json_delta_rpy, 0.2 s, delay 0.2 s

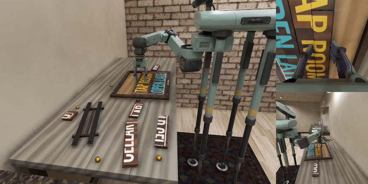R 546 8 41, 0 0 -100, 100 0 0, 53. Base. Camera 334 1127 479, 19 -89 -42, -98 -19 -4

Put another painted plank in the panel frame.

{"arm": {"position": {"x": -0.1, "y": -0.1, "z": 2.4}, "grip": 0.54}}
